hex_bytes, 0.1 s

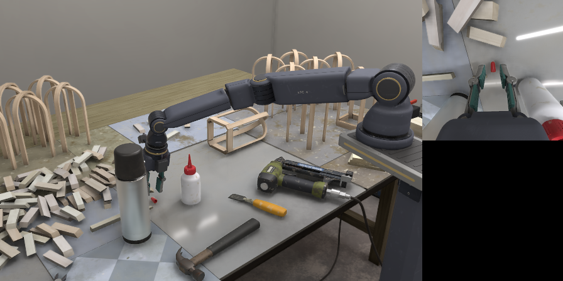R -183 691 1108, -15 98 10, 83 7 55, 30. Camera 736, -1 44 90, 100 1 0

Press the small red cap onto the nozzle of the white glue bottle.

7EE8028478027FD7F4B10
